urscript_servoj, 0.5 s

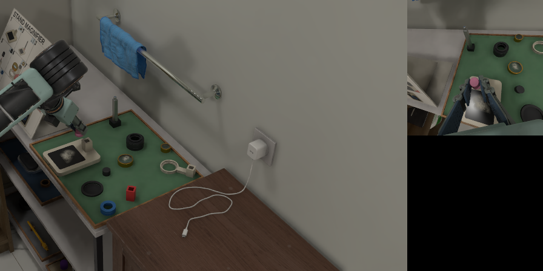R joints 20 53 58 120 66 -41 96, 549 242 850, 53 19 -83, 34 -94 0, 23. Torso joints 328. Base. Camera -187 -983 1933, 58 54 -61, 73 -68 9
servoj([0.3415, 0.9294, 1.0132, 2.0886, 1.1488, -0.7072, 1.6776])
rq_move(213)
set_torso([0.328])
set_base([0.000, 0.000, 0.0000])

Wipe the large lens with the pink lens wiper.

servoj([0.4803, 0.9374, 0.9385, 2.0415, 1.1234, -0.6000, 1.5990])
rq_move(228)
